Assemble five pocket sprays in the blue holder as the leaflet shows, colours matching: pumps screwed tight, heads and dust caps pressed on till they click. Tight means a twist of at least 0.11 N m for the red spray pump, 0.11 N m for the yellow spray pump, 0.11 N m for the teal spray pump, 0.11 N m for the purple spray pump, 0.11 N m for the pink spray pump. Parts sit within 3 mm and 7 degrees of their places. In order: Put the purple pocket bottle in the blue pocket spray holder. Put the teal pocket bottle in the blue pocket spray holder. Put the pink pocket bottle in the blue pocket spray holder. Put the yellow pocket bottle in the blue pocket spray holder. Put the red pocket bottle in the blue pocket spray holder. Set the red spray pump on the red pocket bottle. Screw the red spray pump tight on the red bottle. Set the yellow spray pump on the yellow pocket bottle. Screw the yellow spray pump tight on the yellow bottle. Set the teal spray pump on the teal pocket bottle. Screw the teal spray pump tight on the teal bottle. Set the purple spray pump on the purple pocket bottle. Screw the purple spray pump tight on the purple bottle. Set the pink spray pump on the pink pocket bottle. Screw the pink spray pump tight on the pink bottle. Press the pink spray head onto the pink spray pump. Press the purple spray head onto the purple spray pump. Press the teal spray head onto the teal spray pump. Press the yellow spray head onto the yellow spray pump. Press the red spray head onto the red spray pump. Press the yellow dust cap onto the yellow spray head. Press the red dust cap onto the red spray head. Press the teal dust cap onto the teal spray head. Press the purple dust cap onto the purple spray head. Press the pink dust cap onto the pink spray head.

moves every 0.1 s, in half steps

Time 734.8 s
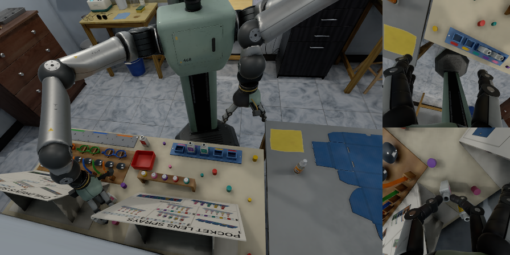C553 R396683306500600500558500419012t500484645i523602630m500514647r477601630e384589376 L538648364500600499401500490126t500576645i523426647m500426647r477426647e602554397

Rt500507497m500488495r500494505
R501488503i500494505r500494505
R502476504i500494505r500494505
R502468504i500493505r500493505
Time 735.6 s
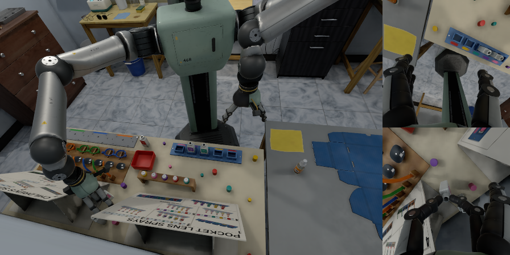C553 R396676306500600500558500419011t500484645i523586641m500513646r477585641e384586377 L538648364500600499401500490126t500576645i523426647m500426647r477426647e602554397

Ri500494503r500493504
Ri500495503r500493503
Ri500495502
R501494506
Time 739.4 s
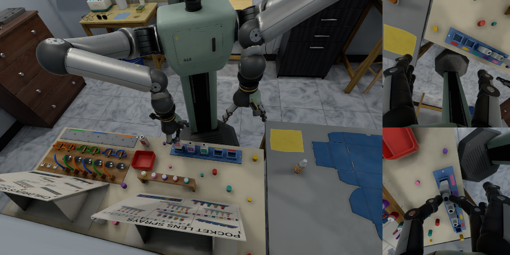C553 R468675364501600505539495592011t500484645i523578645m500513646r477577645e401570370 L538648364500600499401500490126t500576645i523426647m500426647r477426647e602554397

R502502501499506502500
R500504500499510502500
R500506500
R499508502497502501500
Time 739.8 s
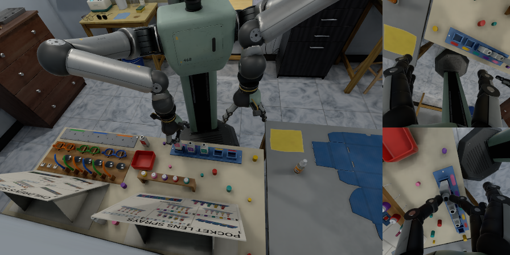C553 R468676364500600505543496590011t500484645i523578645m500513646r477577645e401571370 L538648364500600499401500490126t500576645i523426647m500426647r477426647e602554397

R501512503
R501516503
R502518501
R500518500
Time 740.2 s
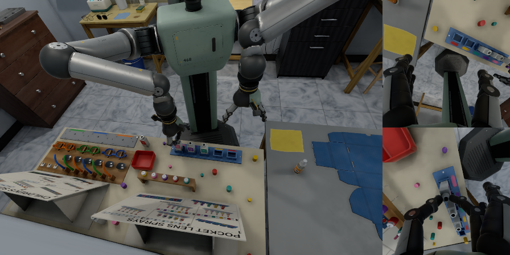C553 R468679364500600504543497590011t500484645i523578645m500513646r477577645e402573368 L538648364500600499401500490126t500576645i523426647m500426647r477426647e602554397

R499514502
R501508503
hold
hold
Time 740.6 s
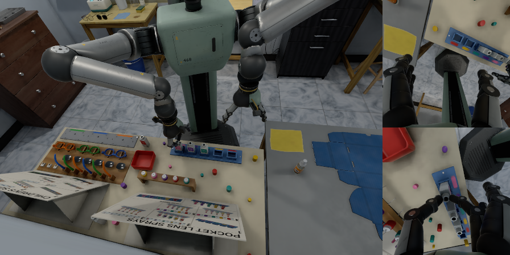C553 R468681364500600504543497590011t500484645i523578645m500513646r477577645e403575368 L538648364500600499401500490126t500576645i523426647m500426647r477426647e602554397

hold
Rt500504499m500495499
Rt500500499m500499500
Rt500499500m500501500
R499500502t500499500
Rt500499500m500501499
Rt500498500i500502499m500501500r500502499
Rt500494500i500503499m500506500r500503499
Ri500512494r500514493
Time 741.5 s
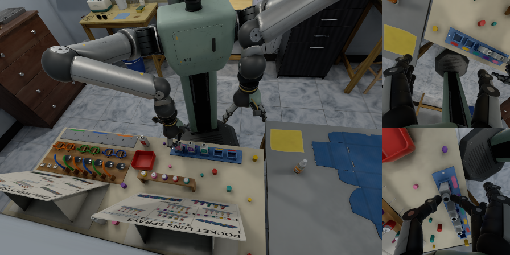C553 R468682364500600504543497590018t500481645i523580644m500516646r477579644e402575368 L538648364500600499401500490126t500576645i523426647m500426647r477426647e602554397

Rt500496500i500514492r500517491
Ri500513492r500516490
Ri500513491r500511492
Ri500510492r500505496
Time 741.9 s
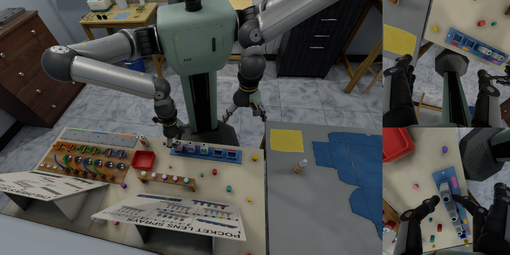C553 R468682364500600504543497590026t500477645i523596635m500521646r477596635e402575368 L538648364500600499401500490126t500576645i523426647m500426647r477426647e602554397

hold
Ri500502498r500504496
hold
R501494503i500502498r500503497
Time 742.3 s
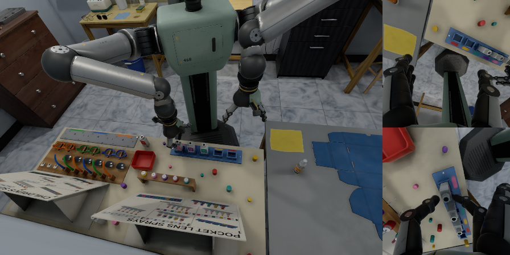C553 R468682364500600504543497590026t500477645i523599633m500521646r477599632e402575368 L538648364500600499401500490126t500576645i523426647m500426647r477426647e602554397

R501490503i500504496r500502498
R499484502
R499478502i500504496
R501478503r500502498
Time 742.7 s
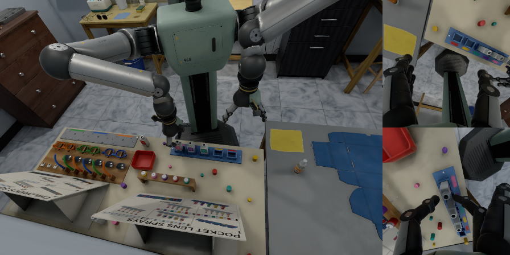C553 R467679364500600503543497590026t500477645i523598633m500521646r477598634e402573369 L538648364500600499401500490126t500576645i523426647m500426647r477426647e602554397

R501484503
R502490501
Ri500507494r500503498
hold
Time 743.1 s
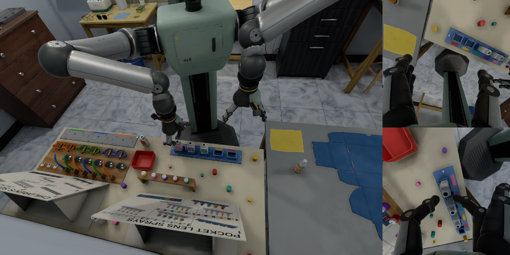C553 R468676364500600504543497590026t500477645i523599633m500521646r477596635e401572369 L538648364500600499401500490126t500576645i523426647m500426647r477426647e602554397

R499500502i500504496r500504497
Ri500501499r500505496
Rt500497501i500499501m500503501r500502498
Rt500485505i500494505m500516504r500494504
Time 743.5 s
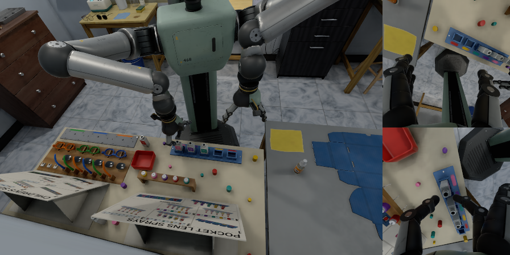C553 R468677364500600504543497590027t500477645i523601631m500521647r477601631e401572369 L538648364500600499401500490126t500576645i523426647m500426647r477426647e602554397

Rt500469505i500484510m500532504r500484511
Rt500456501i500481512m500545500r500477514
Rt500460496i500479511m500535497r500480511
Rm500523495
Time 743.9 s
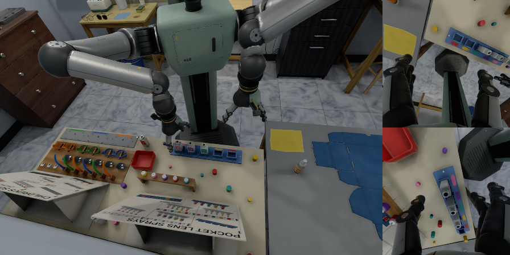C553 R468677364500600504543497590107t500439649i523582643m500563650r477580644e401572369 L538648364500600499401500490126t500576645i523426647m500426647r477426647e602554397

Rt500486496
Rt500493498
hold
R499492502500502500500t500502499i500496500m500497500r500496500 L508500503
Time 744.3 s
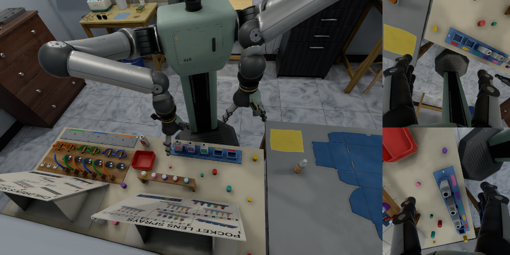C553 R468677364500600504543497590126t500425645i523574647m500573647r477575646e401572369 L538648364500600499401500490126t500576645i523426647m500426647r477426647e602554397

R495482497500504500500t500507499i500493500m500493500r500492500 L523500500
R488470485498510499500t500510500i500491500m500490500r500490500 L548504499
R474460470498518499500t500510500i500490500m500490500r500490500e471480527 L575512497e546514531
R462456460498524499500t500509500i500490500m500490500r500490500 L593518499e556520539
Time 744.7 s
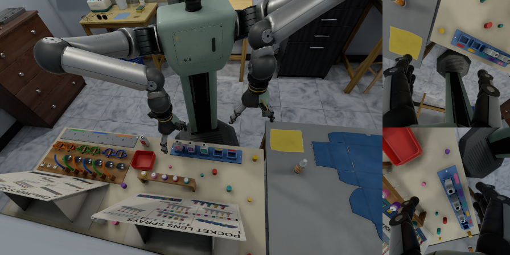C553 R464671360501600503550497587110t500435645i523564647m500562647r477564647e397569373 L548650364500600499401499490126t500576645i523426647m500426647r477426647e609556402

R455456451496528500500t500507500i500489500m500489500r500489500 L603522498e561528543
R453460447496532500500t500506500i500489500m500489500r500489500 L604524496
R451464446496534500500t500506499i500489500m500489500r500489500 L602524495
R450466445494536499500t500507499i500489500m500489500r500489500 L592520496
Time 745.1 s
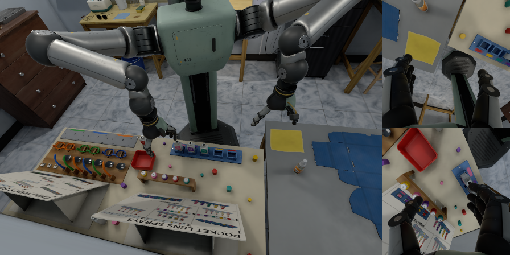C553 R455662348502600500569499573090t500442646i523550647m500550647r477551647e389568380 L570655362499600499401499490126t500576645i523426647m500426647r477426647e622563412

R450470448494538501500t500508499i500489500m500489500r500488500 L575512497
R448472447494540501500t500508500i500489500m500488500r500488500 L554506501
R448472447493542503500t500509500i500488500m500488500r500488500 L538502500e509502515
R447476446493542503500t500510500i500488500m500488500r500488500 L521500501e500496504
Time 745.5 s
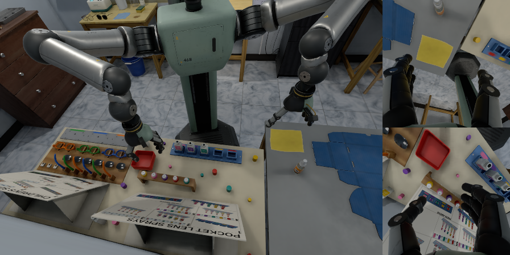C553 R444656336501600495587501550068t500451645i523537647m500536647r477537647e385568383 L583657362499600499401499490126t500576645i523426647m500426647r477426647e628566418

R450478445492542502500t500510500i500488500m500488500r500488500e502490504 Le497498498
R450480445492544502500t500510500i500488500m500493500r500489500e508480505
R448480447493544503500t500510500i500494500m500494500r500495500e514480500
R447482446495544504500t500511500i500495500m500496500r500496500e517488492
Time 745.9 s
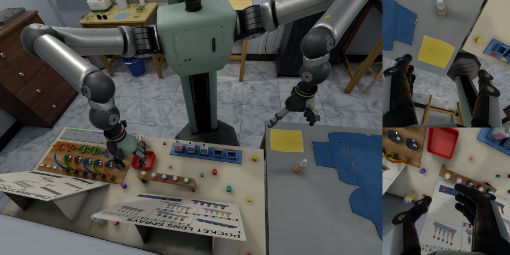C553 R433652324497600491598504519046t500462645i523524647m500525647r477524647e386565384 L584657362500600499401500490126t500576645i523426647m500426647r477426647e628566419

R448486444495544504500t500512500
R447490446494544506500i500499500m500499500r500499500
R447492446494542506500t500503499i500498499m500497499r500497499
R447494446494540506500t500501500i500500499m500499500r500499500
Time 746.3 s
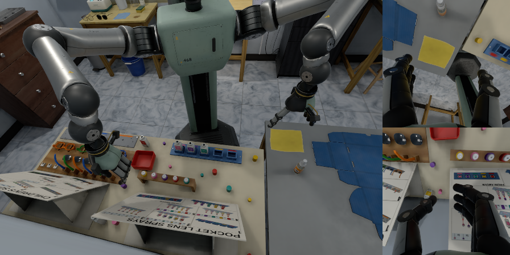C553 R422650313492599489599507490033t500472645i523522647m500523647r477523647e390565381 L584657362500600499401500490126t500576645i523426647m500426647r477426647e628566419

R446498447495542504500t500504500
R446502447495540504500t500503500i500499500m500499500
R444510446496538507500t500506498i500497499m500497499r500498499
R445518449496536507500t500502500i500500501m500501500r500501500
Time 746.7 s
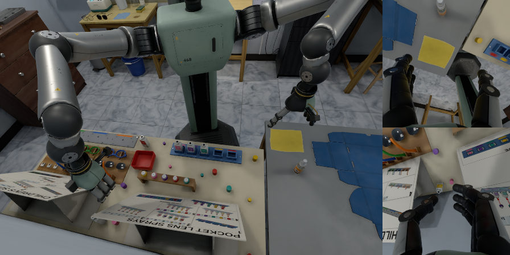C553 R409651299484598491590510457028t500475645i523521646m500521646r477522646e397568374 L583657362500600499401500490126t500576645i523426647m500426647r477426647e628566419

R445528452497534505500m500501500r500501500
R450540459497530505500t500500501i500502501
R454556469497530505500
R461566480498524503500
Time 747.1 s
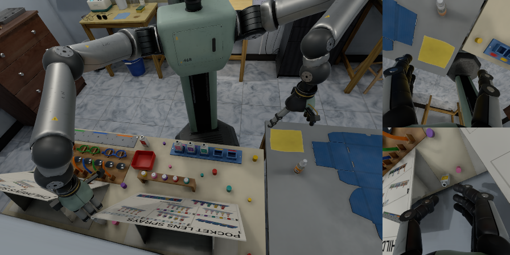C553 R398660289479598494576512436028t500476645i523522647m500521646r477522646e404576366 L584657362500600499401500490126t500576645i523426647m500426647r477426647e628566419

R469570490499518502500
R477566495499510502500
R482554498499504502500
R486540500
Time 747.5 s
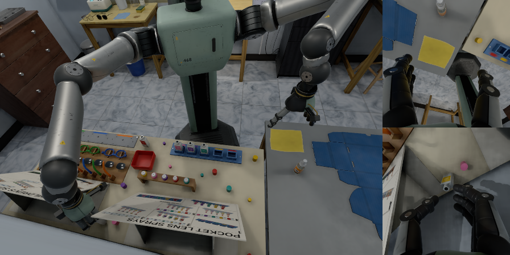C553 R392674287477597496570513430028t500476645i523522647m500521646r477522646e406586363 L583657362500600499401500490126t500576645i523426647m500426647r477426647e628566419

R492524502
R496512502
R499504502
hold
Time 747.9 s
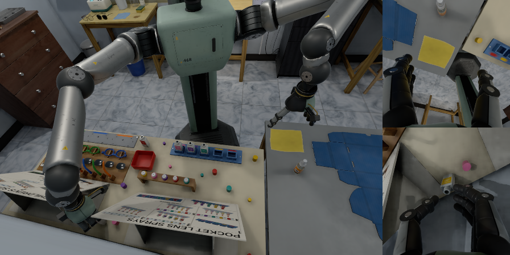C553 R391678287477597495570513430028t500476645i523522647m500521646r477522646e406588362 L583657362500600499401500490126t500576645i523426647m500426647r477426647e628566419

hold
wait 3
R501498506
hold
hold
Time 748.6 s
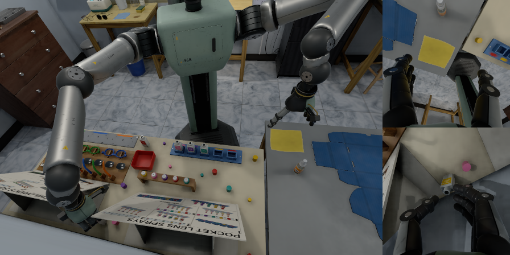C553 R391678287477597495570513430028t500476645i523522647m500521646r477522646e406588362 L583657362500600499401500490126t500576645i523426647m500426647r477426647e628566419

hold
R501508503
R500518504
R498522503
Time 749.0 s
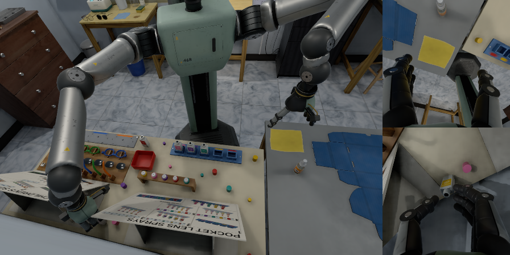C553 R391681287477597496570513430028t500476645i523522647m500521646r477522646e406589362 L584657362500600499401500490126t500576645i523426647m500426647r477426647e628566419

R499520502
R501514503
R501506503
hold
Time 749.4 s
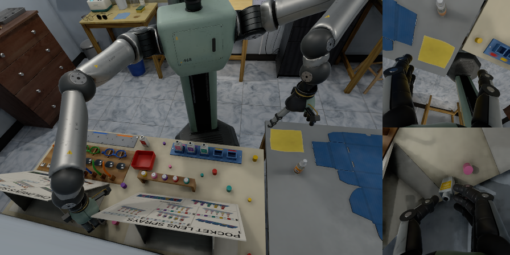C553 R391683287477597495570513430028t500476645i523522647m500521646r477522646e406591362 L583657362500600499401500490126t500576645i523426647m500426647r477426647e628566419

hold
Rt500502500i500498500m500499500r500499500
Rt500505500i500494500m500495500r500496500
Rt500505500
Rt500505500i500494500m500495500r500496500
Rt500505500i500494500m500495500r500496500
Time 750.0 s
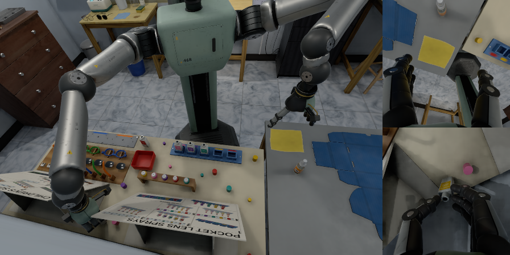C553 R391683287477597495570513430019t500481645i523516647m500517646r477519646e406591362 L583657362500600499401500490126t500576645i523426647m500426647r477426647e628566419

Rt500503500i500494500m500501500r500496500
Rt500500499i500494500m500501500r500496500
Rt500499500i500494500r500496501
Rt500499500i500494500r500496500
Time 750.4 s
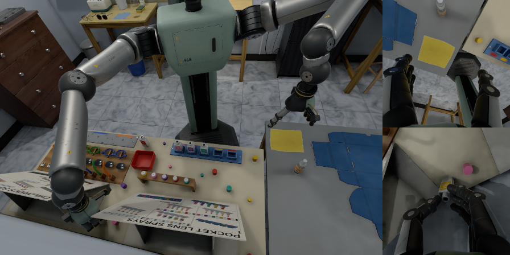C553 R391683287477597495570513430019t500481645i523510647m500518647r477514647e406591362 L584657362500600499401500490126t500576645i523426647m500426647r477426647e628566419

Ri500494500r500495500
Rr500494500
Rr500495500
Rr500494500
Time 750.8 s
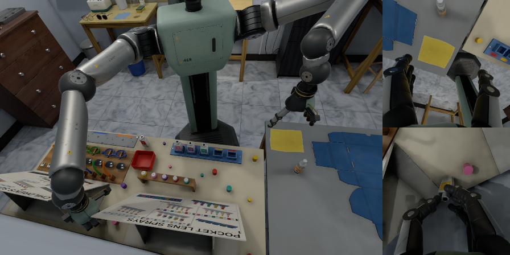C553 R391683287477597495570513430019t500481645i523504647m500518647r477508647e406591362 L583657362500600499401500490126t500576645i523426647m500426647r477426647e628566419

Rt500503499i500498499m500499500r500499499
Rt500506498i500496498m500497499r500499499
hold
Ri500498499
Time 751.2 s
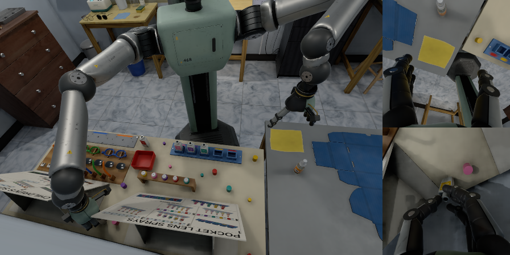C553 R391683287477597495570513430017t500483644i523501646m500518647r477506646e406591362 L584657362500600499401500490126t500576645i523426647m500426647r477426647e628566419

R500490504
R500480504
R501470503t500504499i500499500m500497500r500499500
R501466503t500504499i500500499m500497500r500498499
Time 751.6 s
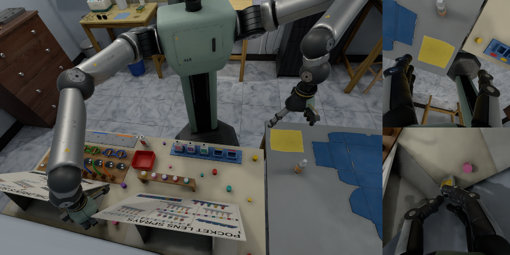C553 R391680287477597495570513430011t500487643i523501645m500515646r477506646e405589362 L583657362500600499401500490126t500576645i523426647m500426647r477426647e628566419

R501472503t500504499
R501482503t500499502i500504502m500499501r500499501
Rt500501502i500504502m500496501
hold
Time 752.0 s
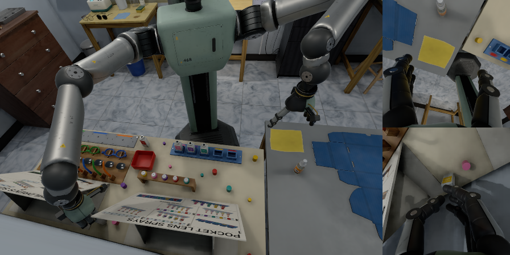C553 R391676287477597495570513430007t500488644i523503646m500513647r477505646e405587363 L584657362500600499401500490126t500576645i523426647m500426647r477426647e628566419

Rt500503501m500494500
Rt500505500m500494500
Rt500503500m500497500r500499500
Rt500503498i500498499m500498499r500498499
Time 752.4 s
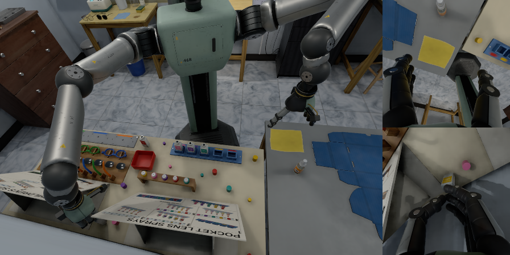C553 R391676287477597495570513430000t500491645i523504647m500507647r477504647e406587363 L583657362500600499401500490126t500576645i523426647m500426647r477426647e628566419

Rt500504498m500497498r500497499
R501500503498502499500t500499499i500503500m500501499r500503500
R501502503495504497500t500490501i500512501m500509500r500512501
R498504503493508493500t500485501i500518501m500513500r500518501
R498504503490510489500t500486500i500516500m500513500r500516500
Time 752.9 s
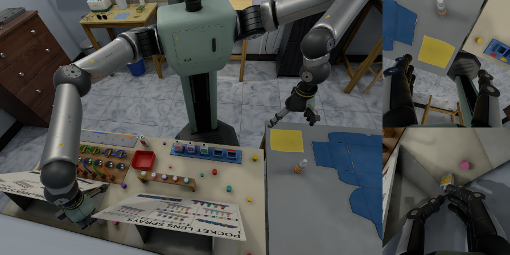C553 R391677287479598493568509427011t500486645i523512647m500514647r477512647e403587364 L584657362500600499401500490126t500576645i523426647m500426647r477426647e628566419

R497504505489510491500t500491500i500510500
R500504504493508493500
R501504503494504494500
R501502503497502498500
